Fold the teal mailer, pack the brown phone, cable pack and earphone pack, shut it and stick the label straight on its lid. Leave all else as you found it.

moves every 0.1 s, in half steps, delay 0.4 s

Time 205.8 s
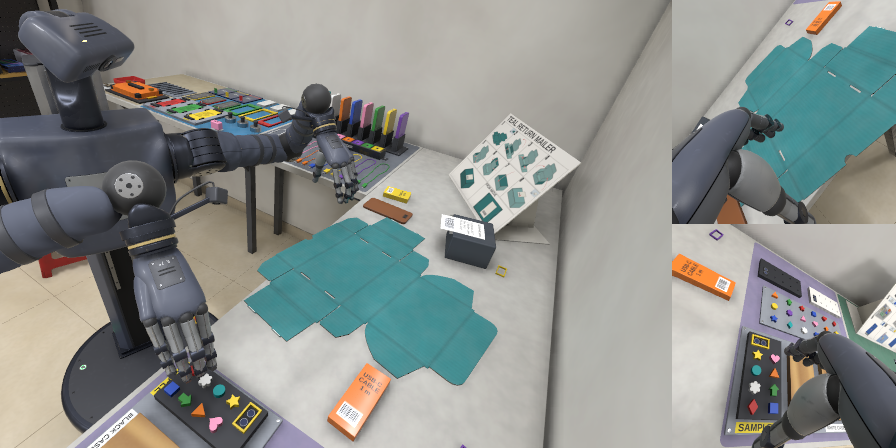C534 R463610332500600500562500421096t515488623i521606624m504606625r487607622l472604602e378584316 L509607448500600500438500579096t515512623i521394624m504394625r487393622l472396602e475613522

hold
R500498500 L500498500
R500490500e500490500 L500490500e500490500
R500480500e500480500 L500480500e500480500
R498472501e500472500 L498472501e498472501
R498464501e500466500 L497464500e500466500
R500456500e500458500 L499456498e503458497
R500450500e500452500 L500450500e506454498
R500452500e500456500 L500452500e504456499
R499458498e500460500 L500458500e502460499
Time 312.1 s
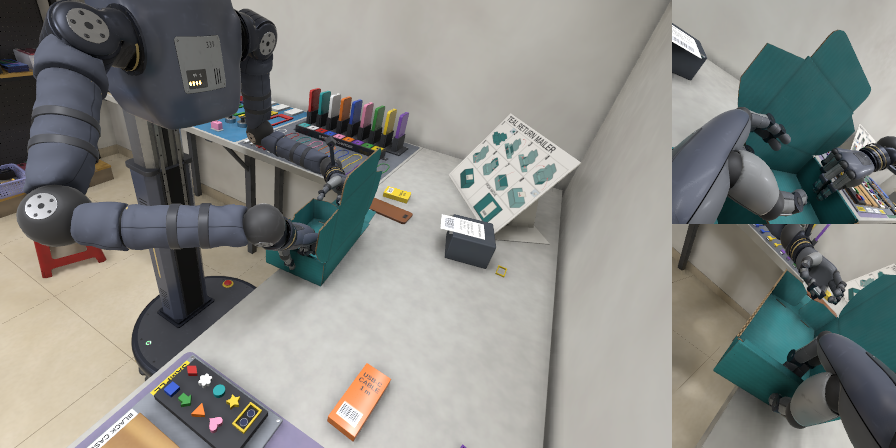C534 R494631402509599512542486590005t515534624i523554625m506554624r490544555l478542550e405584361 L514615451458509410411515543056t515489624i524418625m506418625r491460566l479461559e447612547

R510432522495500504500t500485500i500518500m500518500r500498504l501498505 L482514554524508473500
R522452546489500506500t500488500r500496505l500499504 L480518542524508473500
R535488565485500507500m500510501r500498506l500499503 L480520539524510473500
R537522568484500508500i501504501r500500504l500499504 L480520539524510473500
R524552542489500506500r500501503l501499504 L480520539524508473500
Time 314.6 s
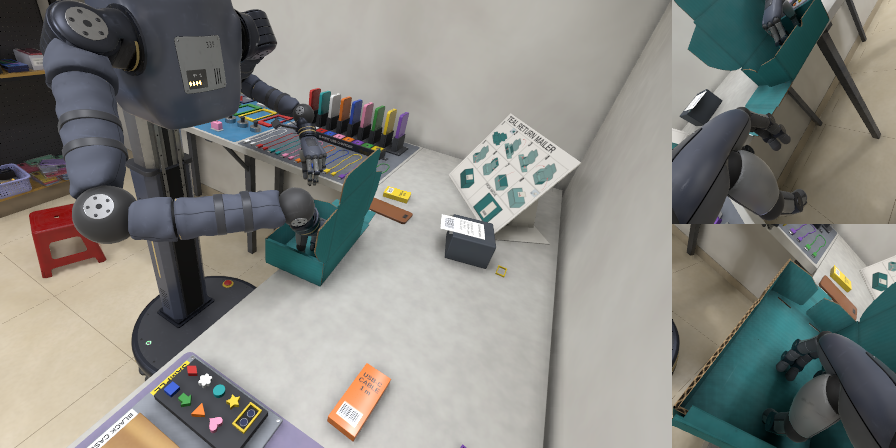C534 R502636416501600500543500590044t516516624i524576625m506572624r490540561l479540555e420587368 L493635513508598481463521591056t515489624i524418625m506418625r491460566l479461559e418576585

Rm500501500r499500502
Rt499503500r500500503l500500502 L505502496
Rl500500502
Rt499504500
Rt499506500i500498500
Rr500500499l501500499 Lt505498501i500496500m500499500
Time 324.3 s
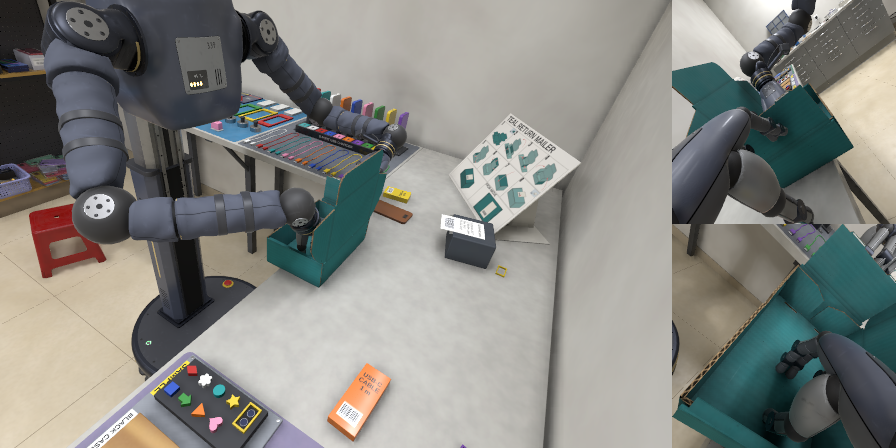C534 R502636416501600500543499590044t516516624i523575625m506575625r490541562l478540556e420586367 L529617465476588458544548576086t515504625i523403627m506403625r490460565l478461559e497591555

Rl500501498 L486510470t500492497i500506497m500506500l500500498
Rt500505500 L487514472502500499500t500501499i500502498m500501500r500499500l501500500
Rt500504500 L489518473506500498500t499510500r500500503l500500502
Ri501500500 L491518476507498497500t499522501i501492499m500493501r500500504
L492516481509498495500t499511501i501500500m500502501r500501503l500501505
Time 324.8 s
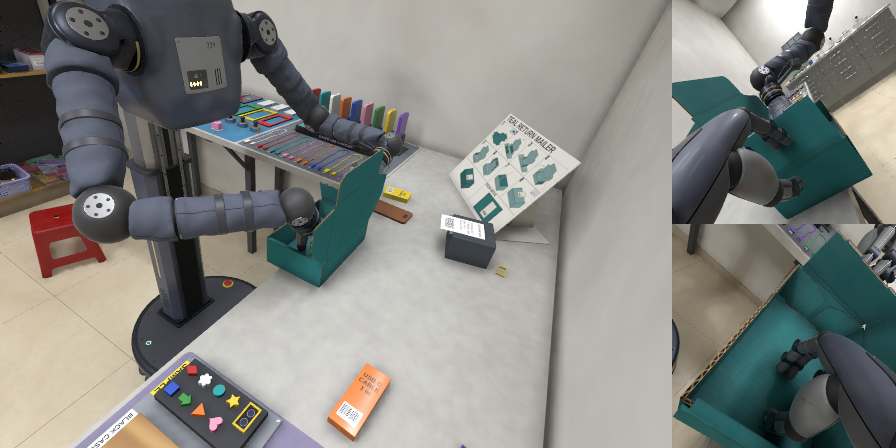C534 R502636416501600500543500590044t516516624i523575625m506574625r490541563l479540556e420586367 L524616458470581449540559570039t516473625i523418628m506418624r490460561l479460555e495596550

Rt500503500m500501500r500500501l500500501 L493516482511500494500t500510500i501495499m500498500r500500502
L495518484512500493500t500501500i500501500m500502501r500500502
L496518485515500493500
Rt500504500m500500501 L497514487515500493500t500497500i500504500m500503501
Rt500505500i500499500m500499500r500500499 L497516487516500492500t500495500i500502500m500501500
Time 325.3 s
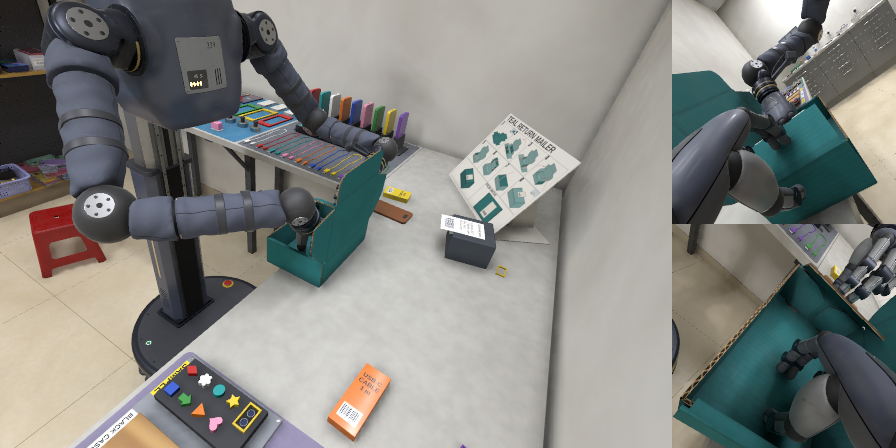C534 R502636416501600499543500590044t516516624i523575625m506574625r490541561l479540555e420586367 L521620452472583452541555572053t515486625i523418626m506418625r490460564l479460557e494597547

Ri500499501l501500499 L497518490516500492500t500488499i500505500m500505499r500499498l500500498
L499520493512500493500t500492499i500502500m500503499l500500497
L502524496509500495500r500499498
Rt500504500m500501500 L503522497506500498500t500495499i500503499m500504499l500499498
Rt500503500i500501500 L503518500i500504499m500504500r500500499
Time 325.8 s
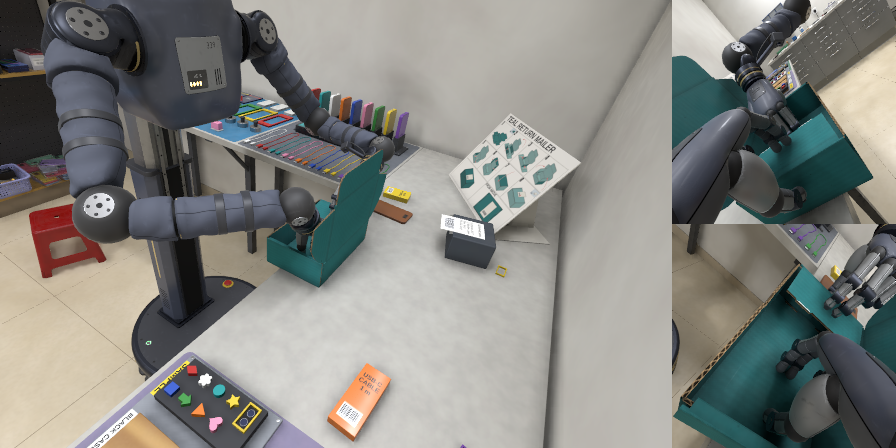C534 R502636416501600499543500590044t516516624i524575624m506575625r490541562l478540556e420586367 L519624449479591463545542579049t515485625i524421625m506421625r490460565l479461560e497596545

Rr500500501l500500501 L504516502t500495500
Rt500502500 L505514503502500499500
Rt500503500r500500502l500499502 L505510503507500489500i500503500m500503500e506490511
Rt500504500r500500501l500500501 L501506502513498481500t500497500i499504500m500504500
Rt500505500i500499500m500499500 L500504500517498476500t500497500i499505500m500504500
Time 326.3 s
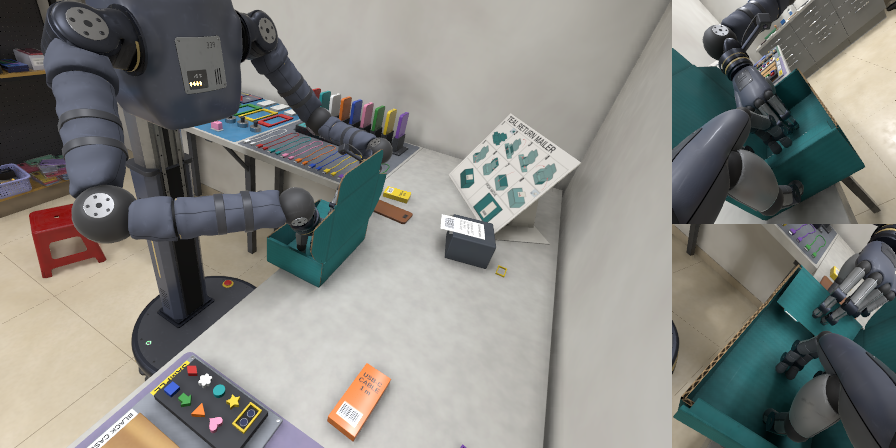C534 R502636417501600500543500590044t515516624i523574625m506575625r490541561l479540555e420586367 L519628449483594470547535581040t515479624i524424625m506424624r490459563l478460556e497596545

Rr500500499l500500499 L500502500518498475500t500496499
Rr500501498 L500502500518498475500t500496499m500503500
L502504499517498476500i500503500m500503500
Rt500504500 L503504500517498476500t500498500i500503500m500503500
Rm500501500 L503502500517498476500t500498500i500503500
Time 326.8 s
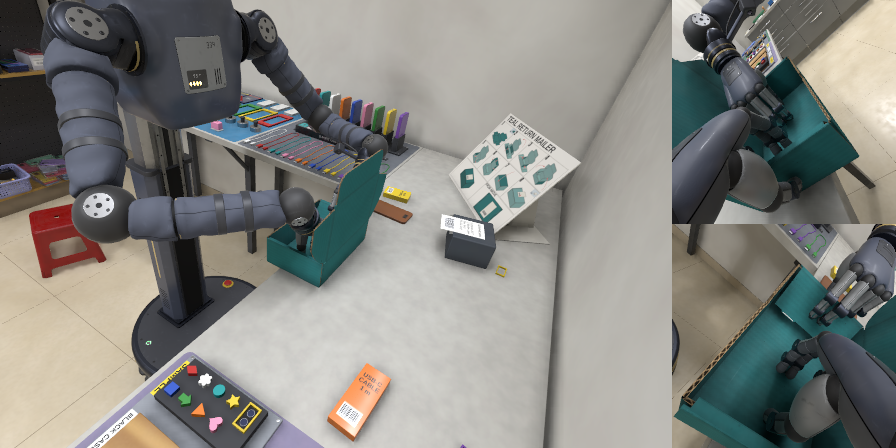C534 R502636416501600500543500590044t515517624i523575625m506575625r490541563l478540557e420586368 L519630450495597478550522584032t515475624i523427625m506427625r490459563l478460556e499594547

Rt500503500 L503502500511500486500t500498500i500503500m500503500
Ri501500500r500499501 Lt500498500i500504500m500503499
Lt500498500m500503499
Rt500504500i500499500 L504502499500500500500t500498500i500504499m500503499
Rt500505500m500499500r500500499 Li500504499m500503499
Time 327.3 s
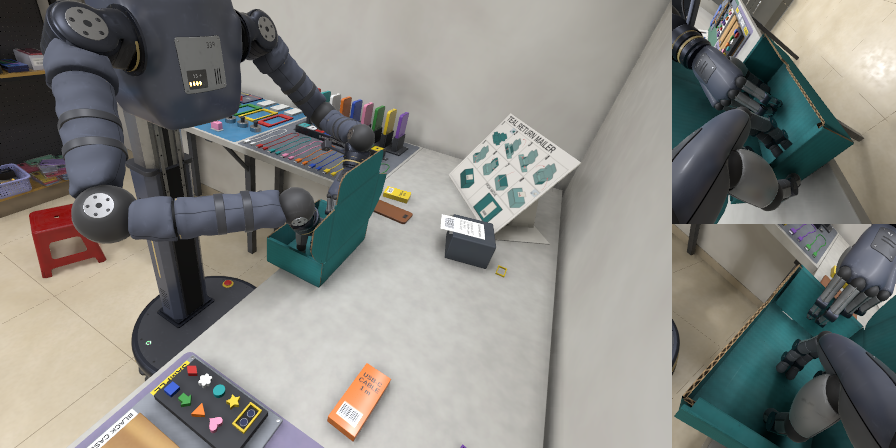C534 R502636416501600500543500590043t515517624i523575625m506574625r490542561l478540556e420586368 L520630450519598494550496587026t515471623i523429625m506430625r490459563l478460556e502592546

Rt500506500i500498500l501501499 Lt500498499
Rr499501498 Lt500496499i499505499m500503499
Rl500501498 L503502500498500501500t500495499m500504500
Rt500505500l500500499 L504502502488500507500t500494499i499505499m500504499r500500499
L505502503476500515500t501493498i500506499m500505499
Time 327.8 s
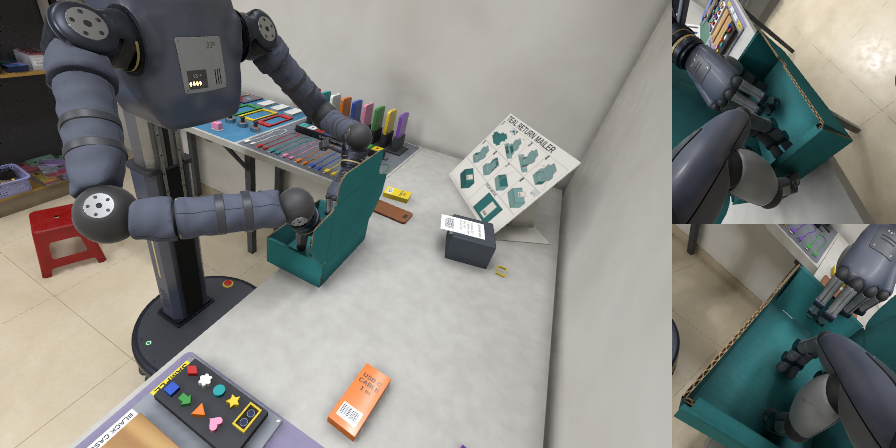C534 R502636416501600500543500590043t515517624i523575624m506574625r490541561l478540556e420586368 L520630450521598495550493586022t516469623i524430625m506432624r490459563l478460556e502591546

Rt500504500i500499500 L507502505470500517500t501491497i500506499l501500499
Rm500501500r500500501l501500501 L507502505468500518500t501491497m499505498r500500499
Ri500499501 L505502503468500518500t501490497i499506499m499506498
L505502503470500517500t501490497i499506499l500500499
L504502502480500511500t501489497i499506499m500507498r499499499
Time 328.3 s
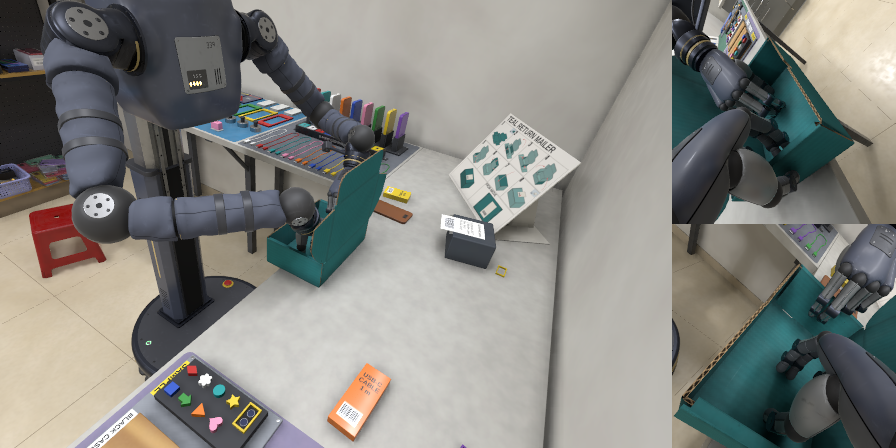C534 R502636416501600500543500590043t515517624i523575624m506574625r490541560l478540554e420586368 L520630451514598483550507586018t516467623i524433625m507434625r490459562l478460556e500592549

Lt501487496i499507498
Lt502486496i499508498m500509497r500499499
Rt500504500r500500501 Lt502485495l500500499
Rl500499501 Lt501487496i499507498m500508497r500500499
Rt500503500i500501500 Lt501495498i500502499m500503499
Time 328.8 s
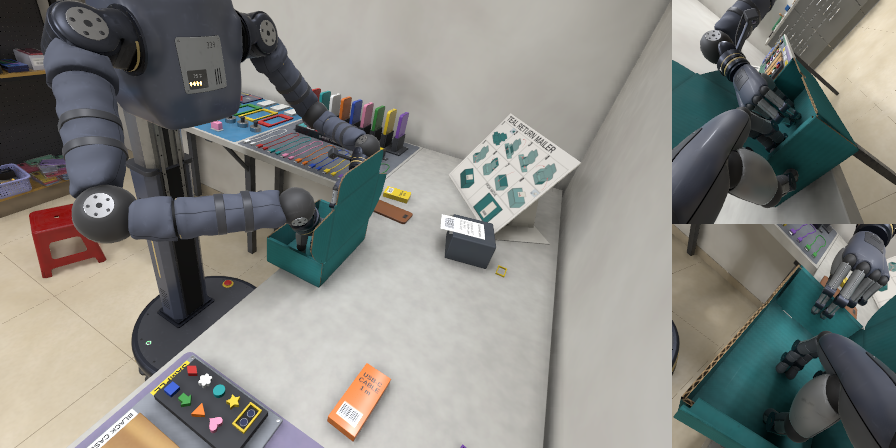C534 R502636417501600500543500590044t515516624i523574625m506575625r490541561l479541555e420586367 L520629451502592460547534581015t515465622i523435625m506435625r490459561l479460555e493594555

L502502496t500500499i500499500m499500500r500500501l500500501
Rr500500501 L502502496512500496500t500499500i500500499m499500500r500500501
Rt500505500i501500500 L501502494526500487500t500499500i500501500
Ri501499500m500499500r500500499 L501504494530500483500t500504502i500499500m501500500r500501506l501501505
Rl500501499 L502504496533500484500t500500501i500502500m501502499r500501505l501501504
L503504497533500484500t500496499i500503499m500504499r500500501l501500500
Rr500500499 L503506497530500483500t500502500i500503500m500501500r500500501l500500501
Rm500501500 L504506499520500489500
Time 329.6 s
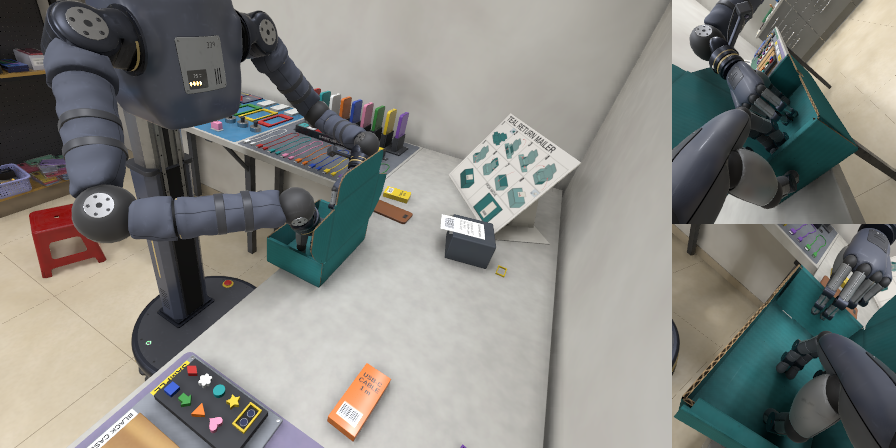C534 R502636416501600500543500590044t515516624i523575625m506575625r490541562l478540556e420586368 L520629451506595469549524584018t515467623i523434625m506434625r490459560l478460555e496593554

Rt500503500i500499500 Lt500505501
Rr500500501 L505506503t500502501i500503500
Rl501499501 Lt500498500i500502500
Lt500495500i500501500m500501500
Rt500505500m500499500l501500500 Lt500495500m500501500
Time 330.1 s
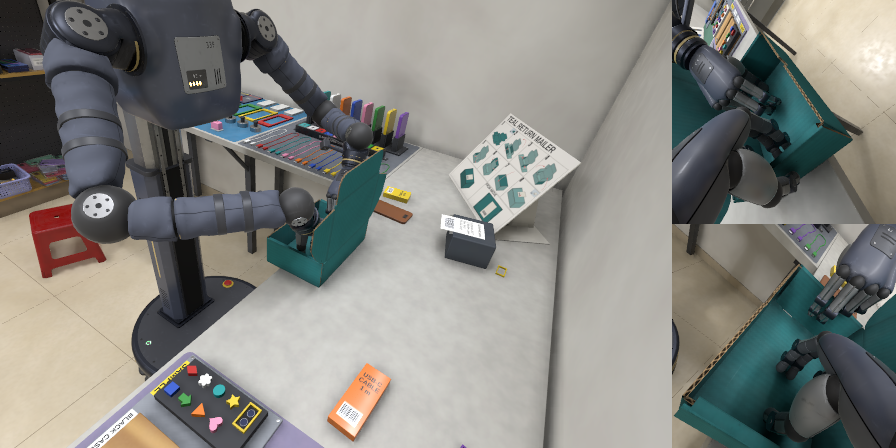C534 R502636416501600500543500590043t515517624i524575625m506574624r490541561l478540555e420586368 L520629451521598494550494586021t515470624i524433625m506434625r490460565l479461559e503590547

Rr500500499 Lt500496500
Rl500501499 Lt500496500
Lt500496500
Rr500500499l500500499 Lt500496499i499505499m500503499
Rt500504500 Lt502484494i498512497m499509497r500500498l500500498
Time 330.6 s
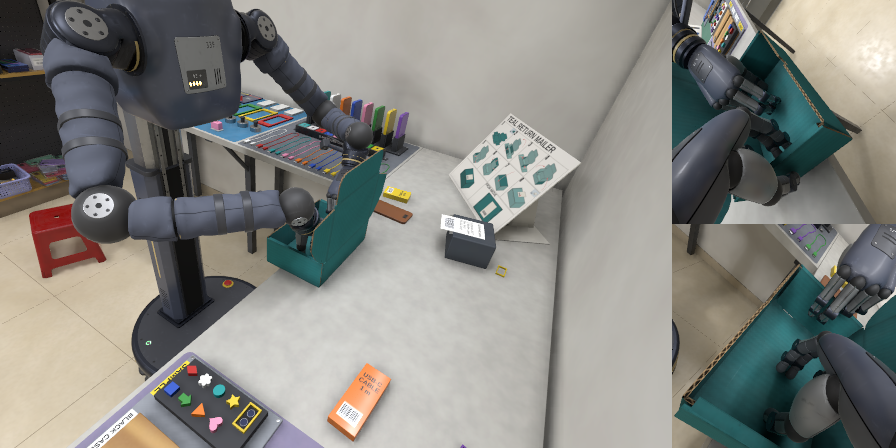C534 R502636416501600500543500590043t515517624i523575625m506575625r490541562l479540556e420586368 L520629451521598495550494586020t515468624i524432626m506433625r490460566l479461559e503590547

Lt503472487i498518494m499515493r500500497l501500497
Rm500501500l501500500 Lt504468484i498520493m499518492
Rr500500501l501500501 Lr500500497l501499497
Lr500500497
Li497518494l500500498
Rm500499500 L505506503489500506500r500500497l500500498
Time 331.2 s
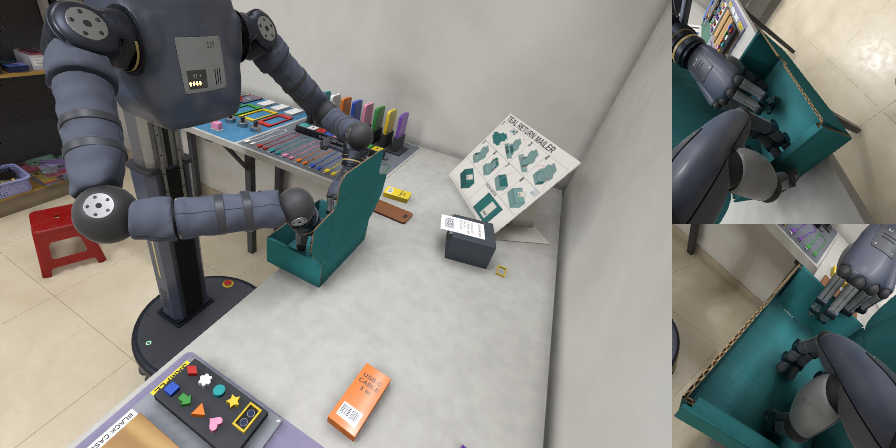C534 R502636416501600500543500590043t515517624i523575625m506574624r490541560l478540554e420586368 L520629451521598495550494586015t515464624i524434625m506434625r490460563l479461557e503590547

Rt500505500r500500499 L507506505476500515500
Rl500500499 L505504506470500517500r500499497l500499498
L507502505468500518500
Rt500505500 L505502503467500519500
Rt500504500m500501500 L504500502468500518500t505474487r499499499l500499499
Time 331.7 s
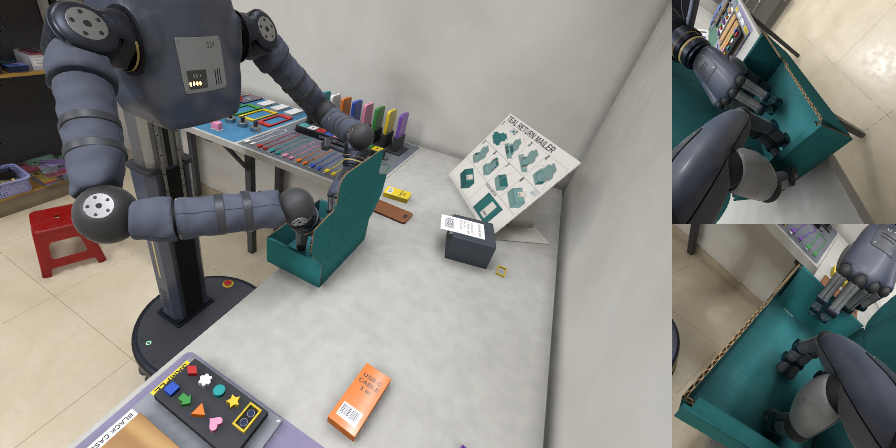C534 R502636416501600500543500590043t515517624i523575625m506574624r490541561l479540555e420586368 L520629451518598489550501587013t515463624i524434625m506435625r490460559l479460554e502590549

Rl500500501 L503498497479500512500t505475488m500514494
Ri500500501r500500501 Ll500499499
Lm499514493r500499499
hold
Rt500505500 Lt504477489i498512496m498513493r500499499
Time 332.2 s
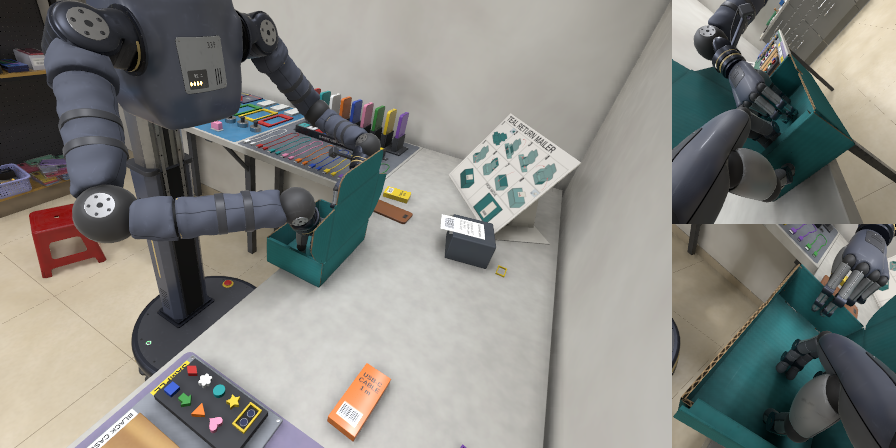C534 R502636417501600499543500590043t515516624i523575624m506574624r490541560l479540554e420586367 L521630453502593463547532582003t514458622i523440624m506439624r490458557l478459552e495593556

L501496492507500502500t504481492i498509497m499511494
L502496490518502506500t503484493i499508497m499510495
Rt500504500 L502496490522504508500t503486495i499507498m500509496
L502498490522504508500t503487495i499506498m500508496
Rr500500501 L502498490522504508500t503488495i499505498
Rl501500501 L502500490522504508500t503488495m500506497
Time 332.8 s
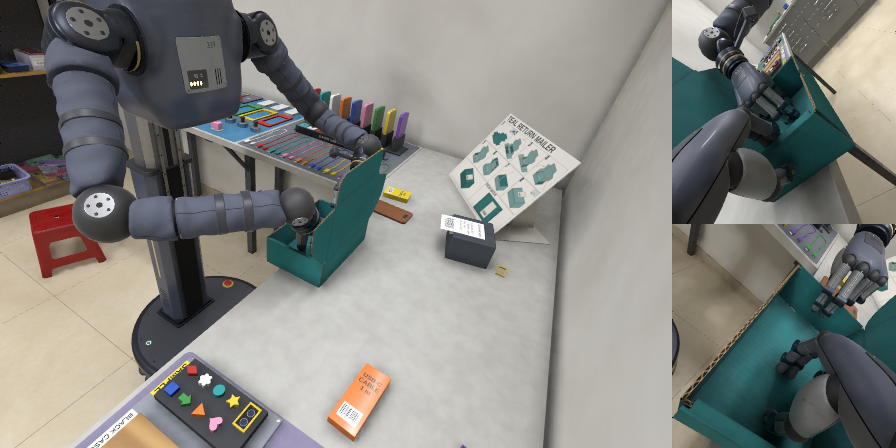C534 R502636417501600500543500590044t515516624i523574625m506575624r490541561l478540555e420586367 L521630453501593464547531583003t514458622i523440624m506439624r490457556l478458551e495593555

L502508490515502506500t503488496
L501516494i500504499m499505498
L499522496t502489496
L502530496m499504499
L500538497
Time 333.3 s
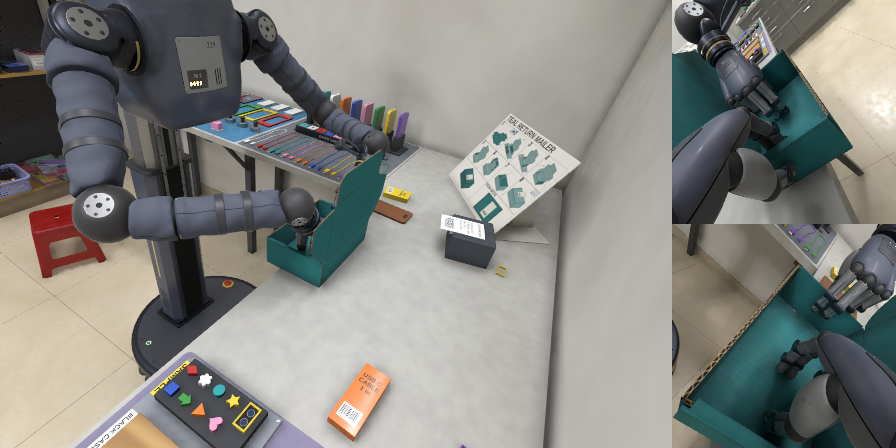C534 R502636417501600500543500590044t515516624i523574625m506575624r490541562l479540556e420586368 L521629452494599485549516586004t515460622i523440624m506440623r490457556l478458551e503590548

L500544497t501487496
Li499504499
L502542499505500506500t501487495
Rt501503500
Ri501501500r500500501
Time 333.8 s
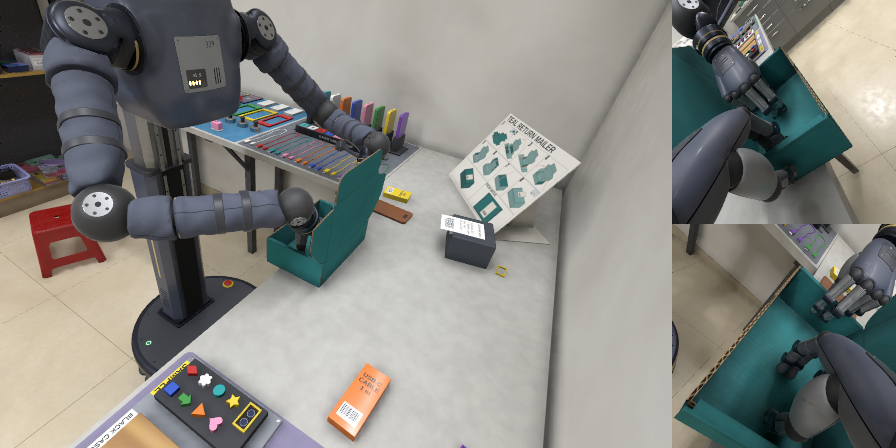C534 R501636417501600500543499590043t515516624i523574625m506575624r490541562l479540556e420586368 L521631452495599486549515586005t516461623i524441624m506441623r490457555l478458551e503590546

hold
Rl500499501
Rt502504500 Lm500502499
Rr500500499l500500499
R500518497 L500538500t501484494i499504498m500504498
R500484497 L500522500t503474488i498509496m500509496r500501502
R500440497 L500502497t503471485i498511495m500510495r500500501
R502404493502502499500t500498501i500501501m500502501r500500502l500500503 L500498497t503470485i498512495m500511495
R495400491500506500500t500495501i500504501m500505501 Li498514495
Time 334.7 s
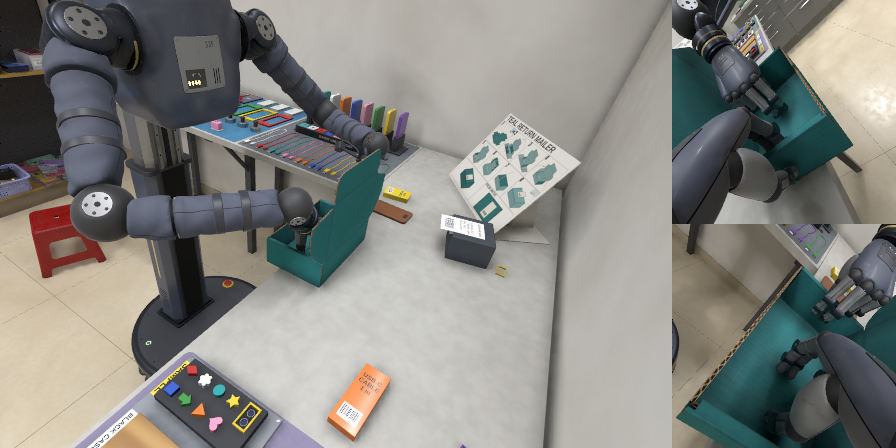C534 R501636417501600500543500590043t514516624i523575625m506575624r490541563l479539557e420586368 L521631451496599485550515585005t516462623i523441624m506441623r490457555l478458551e503590546

R483416473502516499500t500486500i500512500m500513500l500500502 Lt503472486m499512494
R474438452503526497500t500483500i500517500m500517500r500500502l500500501
R468460441505532496500m500513500 L508502494m499513494
R465470438505534496500 L518500488
R465474438503536497500r500499501l501499501 L529502479
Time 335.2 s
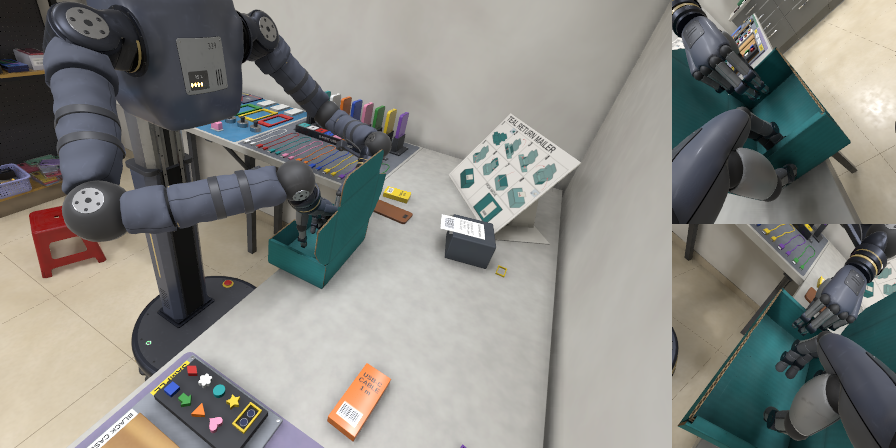C534 R501619415501600500545500589045t515517624i524577626m506577625r490541564l479540558e420581363 L521630451494599488549514586003t516459623i523440624m507441624r490457555l478458551e504590546

R466476440503536497500 L538502474
R466476440505534496500 L546502471
R465476438505534496500 L549502468500502500500
R465474438503536497500 L550502467
R466474440502536496500 L552502466
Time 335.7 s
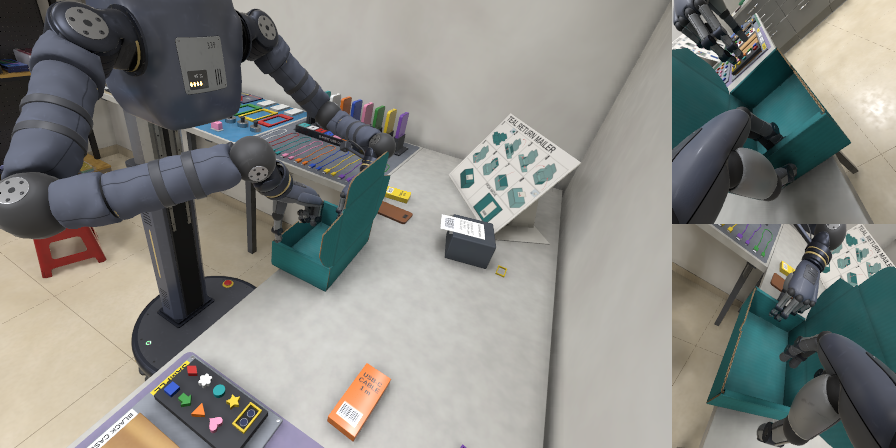C534 R492607400505600502569495572078t515500624i524594626m506593625r490541566l479539559e402575354 L525630449493599488549514586003t516459623i522440625m507441624r490457556l478458551e505590542

R468474438502534496500 L553502467
R466474440503534497500e433448490 L552502468
R466476440505534496500 L547502469
R469476443505534496500 L541502472500502500500
R479484465502522499500 L534502478
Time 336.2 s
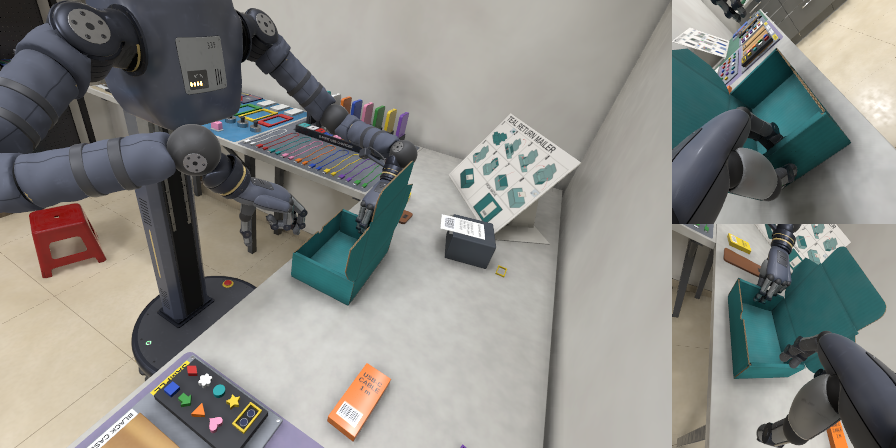C534 R482599383510599503589490544078t515500624i524594626m506593625r491540566l479539560e381567349 L538630440493599488550514585003t516459623i522440625m507441624r490457556l478458551e511587528

L526502484
R502502499 L515502490
L506502498
hold
hold
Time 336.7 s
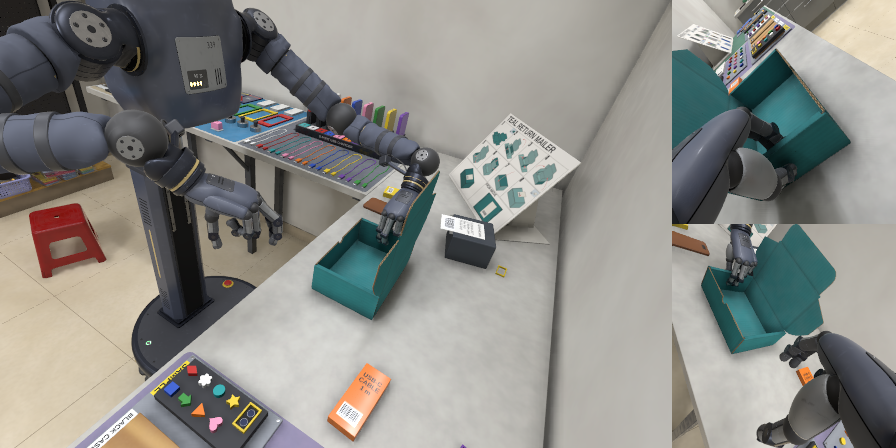C534 R474592369514599503598486516078t515500624i524594626m506593625r491540566l479539560e366554348 L550630431493599487551514585003t516459623i522440625m507441624r490457556l478458551e515581512

hold
L500502500
B503500500
B515500500
L502502499501500502500 B530500500
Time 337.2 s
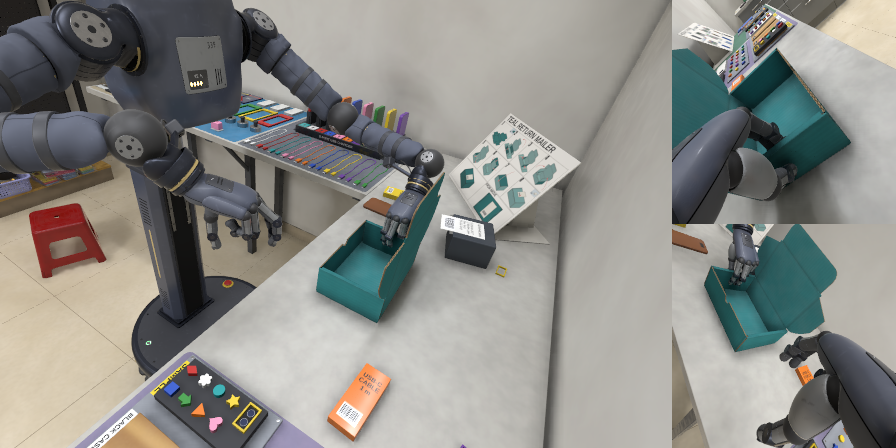C534 R474593369514599502598486516078t515500624i524594626m506593625r491540566l479539560e366554348 L552630430493599487551514585003t516459623i522440625m507441624r490457556l478458551e516580510

B543500500
B548500500
B545500500
B535500500
B520500500
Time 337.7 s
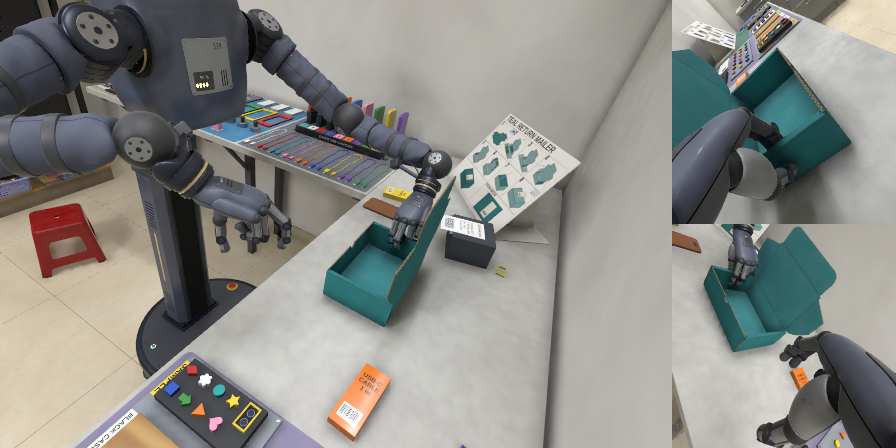C534 R481592365514599502598486516078t515500624i524594626m506593625r491540566l479539560e371554345 L559630426493599488551514585003t516459623i522440625m507440624r490457556l478458551e521580507

hold
hold
Lt503473487i499515494m498514493
hold
hold
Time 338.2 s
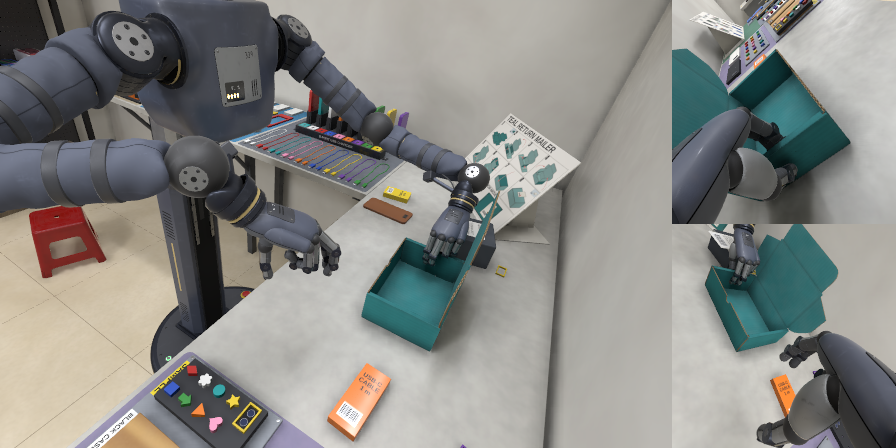C534 R498593354513599503598486516078t515500624i524594626m506593625r491540566l479539560e389554334 L576630416493599488551514585003t516459623i522440625m507441624r490457556l478458551e539580496

hold
hold
hold
L500498500t501485494i498507497m500506497
Lt500501500i500501500m500501500
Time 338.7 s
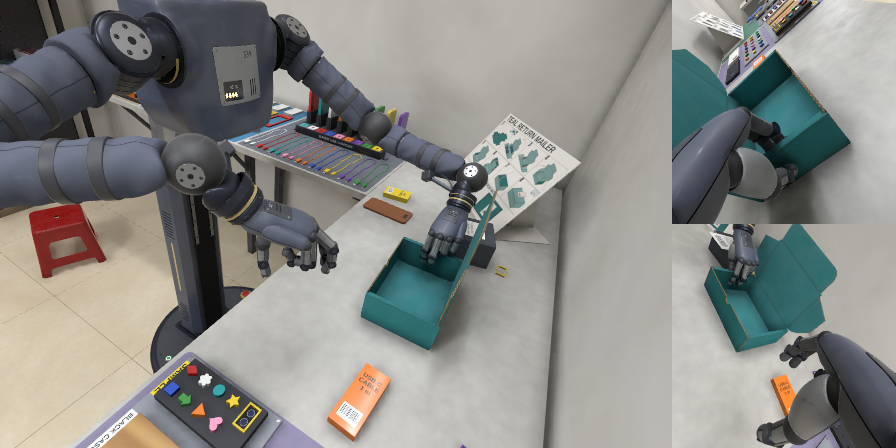C534 R497593354514599502598486516078t515500624i524594626m506593625r491540566l479539560e389554334 L575630416493599488551514585003t516459623i524440625m505441624r490457556l478458551e539580496

Lt500501500i500499500m500499500
Lt500502500i501497500m500497500
Lt500502500i500496500m500496500
Lt500510500i500493500m500492500r500501502l500501501
Lt499510500r500502505l501503503
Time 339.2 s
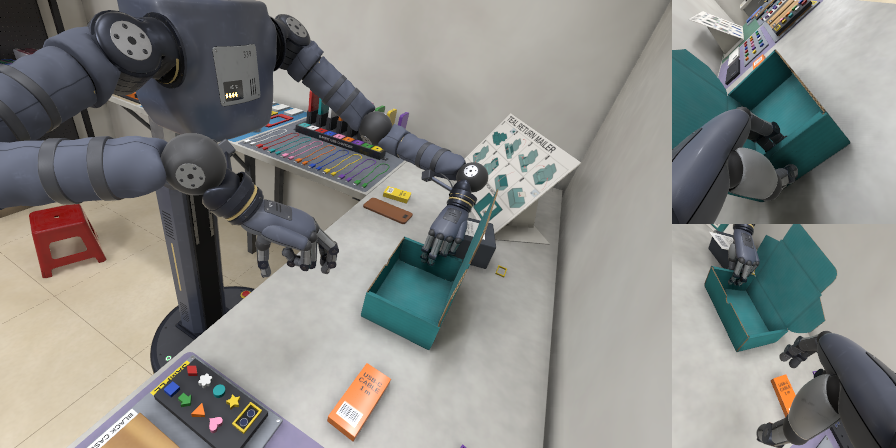C534 R497593355514599502598486516078t515500624i524594626m506593625r491540566l479539560e389554334 L575630416493599488551514585006t516461624i524440625m505440624r490457556l478458551e539580496

Lt499508501i500498501m501498501r500501504l500501504
Lm501500501r500503504l500501503
Lr500502504l500499504
L498484501t500501500l501501504
L498454501r500500502l501501504
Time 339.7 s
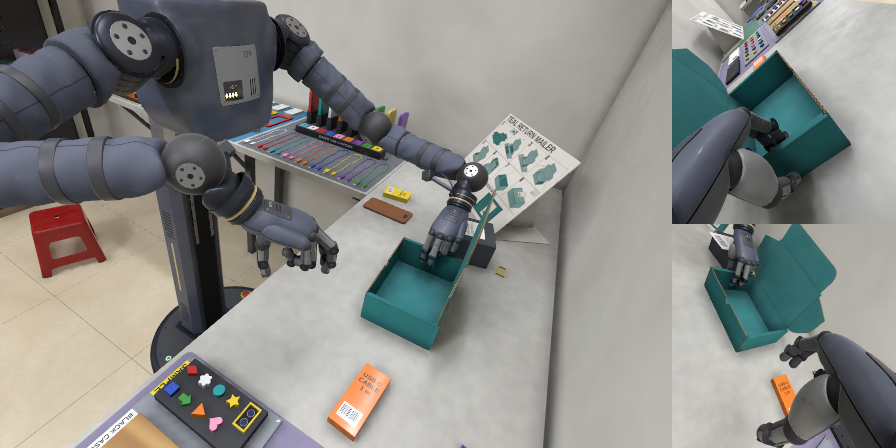C534 R497593355514599502598486516078t515500624i524594626m506593625r491540566l479539560e389554334 L575630416493599488551514585023t516471624i524432625m505432624r490458559l478460553e539580496

L501432502r500500502
L503426503
L500444503r500500502
Lr500499501
L500496500
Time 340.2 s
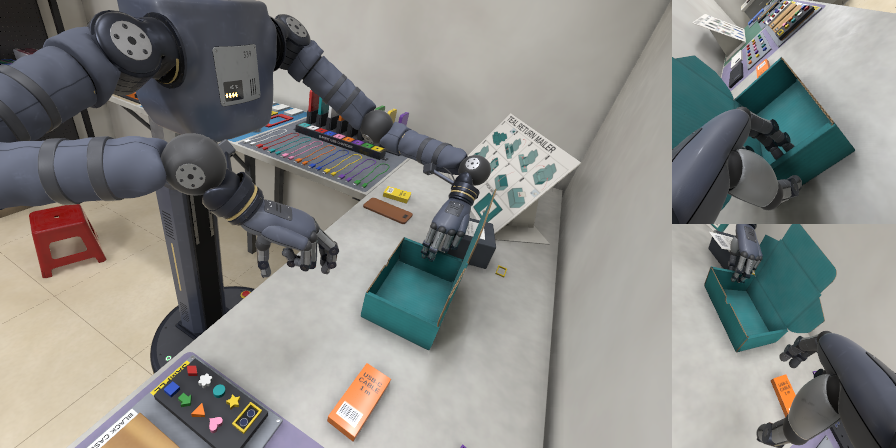C534 R497593355514599502598486516078t515500624i524594626m506593625r491540566l479539560e389554334 L575623416493599488551514585025t515474624i524433626m506433625r490460564l479461559e540579497

hold
hold
hold
hold
L500500503
hold
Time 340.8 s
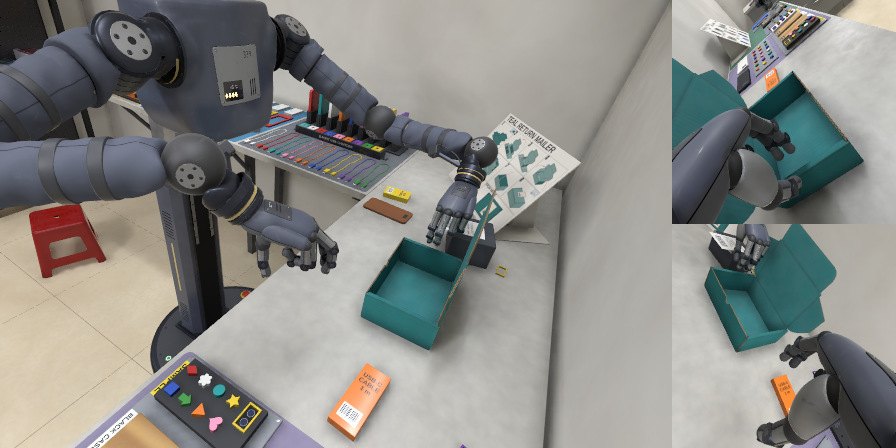C534 R497593355514599502598486516078t515500624i524594626m506593625r491540566l479539560e389554334 L575614417493599488551514585025t515474624i524433626m506433625r490460566l479461560e542576499

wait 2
L489496540502500499500t500508500i499492499m501492500
L477492580503500497500t500516500i499483499m501484500
L473492597t500523500i500476500m500477500
L473492597502502499500t500525500i500478500m500475500
L473492594504502499500i500486500
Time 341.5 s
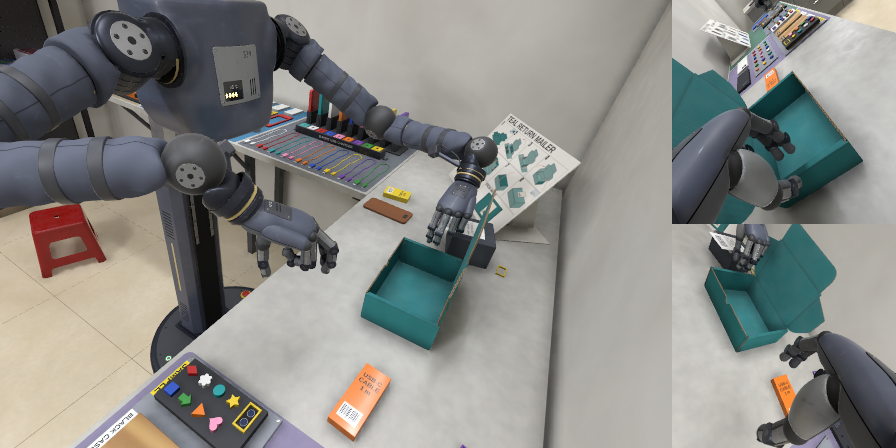C534 R497593354514599502598486516078t515500624i524594626m506593625r491540566l479539560e389554334 L575614418493599488551514585026t515474624i524433626m506433625r490460566l479461560e542576499

L473494591i500491500e481492590
L473496591503502500500i500496500
L476496594504502499500
L476498594
L475500593503500500500
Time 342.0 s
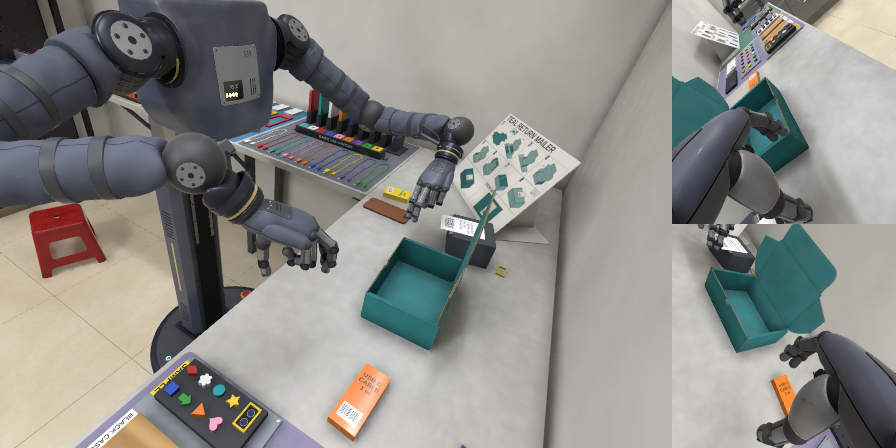C534 R497593355514599502598486516078t515500624i524594626m506593625r491540566l479539560e389554334 L568612444495599491552510585087t515505625i524404626m506401625r490460566l479461560e538580524

L475504593504502499500
L475510587504502499500
L482538564
L490564539502500499500
L497548518
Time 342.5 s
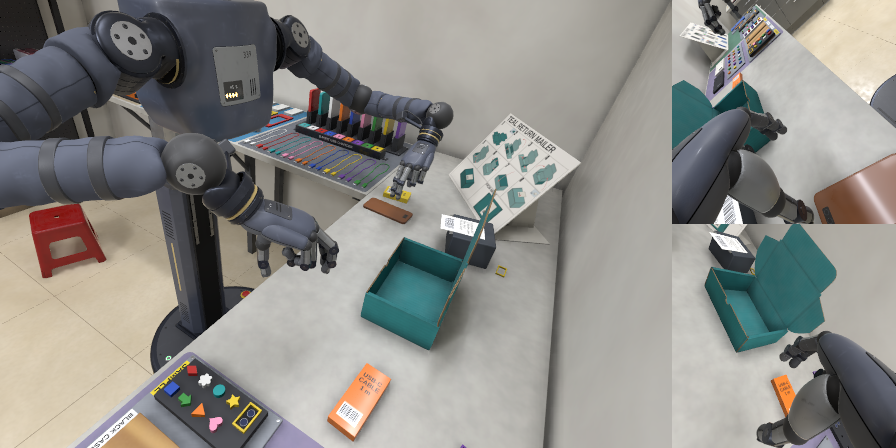C534 R497593355514599502598486516078t515500624i524594626m506593625r491540566l479539560e389554334 L561611471497600494552507585090t515506625i524401626m506400625r490460566l479461560e530575549

hold
hold
hold
hold
hold
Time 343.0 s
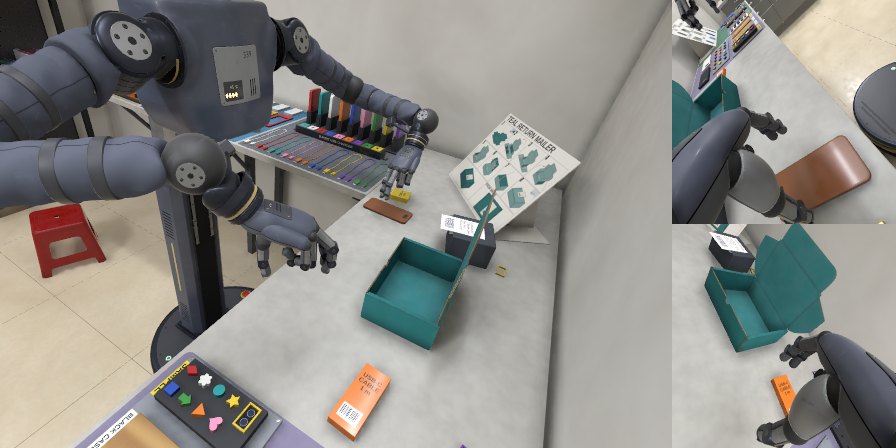C534 R497593355514599502598486516078t515500624i524594626m506593625r491540566l479539560e389554334 L558621483498600495553505585090t515506625i524401626m506400625r490460566l479461560e522571561

L500532500
L500560500501502502500
L500560500
L502546499
L499542498
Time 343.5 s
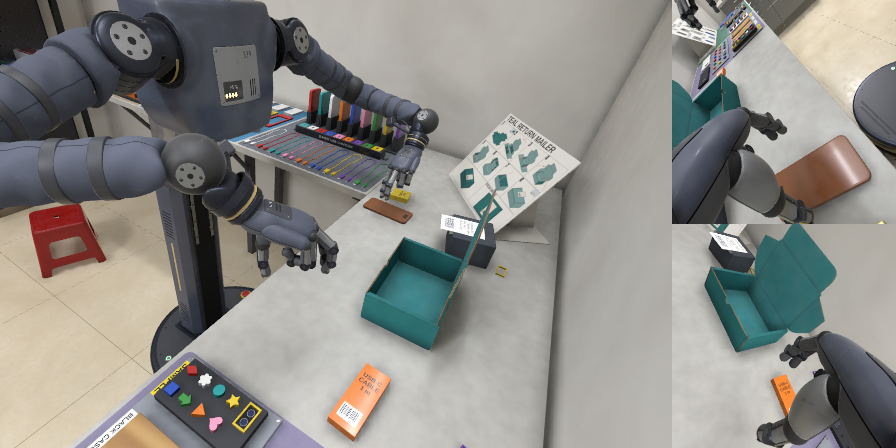C534 R497593355514599502598486516078t515500624i524594626m506593625r491540566l479539560e389554334 L558622483498600495553505585090t515506625i524401626m506400625r490460566l479461560e522571561

L500536500
L500522500
hold
Lt500495500i500504500m500505500
hold
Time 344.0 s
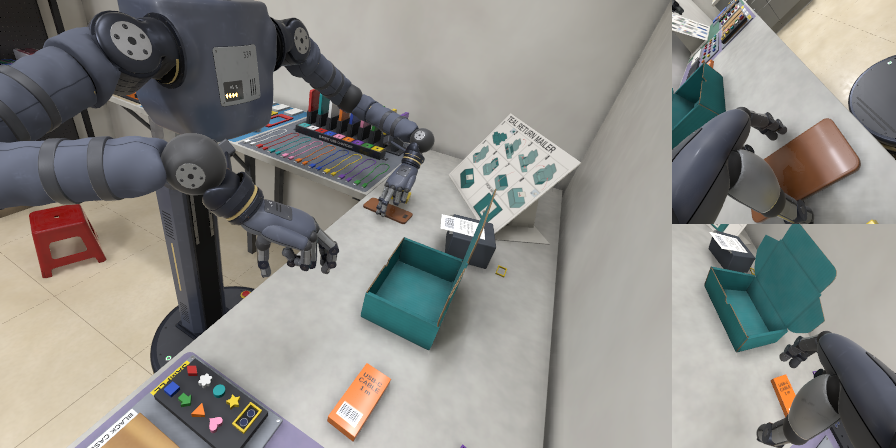C534 R497593355514599502598486516078t515500624i524594626m506593625r491540566l479539560e389554334 L558636483497600496554505584090t515506625i524401626m506400625r490460566l479461560e521577557

Lt500494500i500504500m500505500
Lt499493501i500504500m500505500
Lt499492501i500504500m500505500
Lt500491501i500504500m500505500
Lt500492501i500504500m500505500
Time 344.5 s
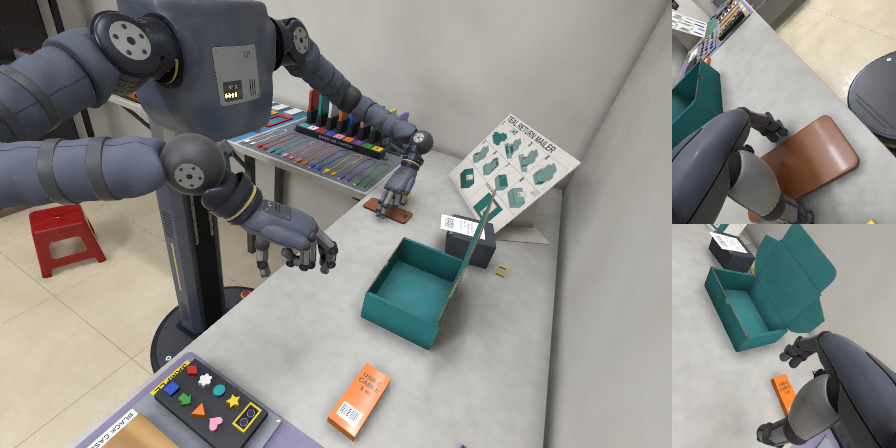C534 R497593355514599502598486516078t515500624i524594626m506593625r491540566l479539560e389554334 L558637483498600497554504584086t516506624i524405626m506405625r490460566l479461560e521578557

Lt500492501i500504500m500505500
Lt500491501i500504500m500499500
Li500504500m500498500
Lt500494501i500504500
Lt500495501i500499500m500501500
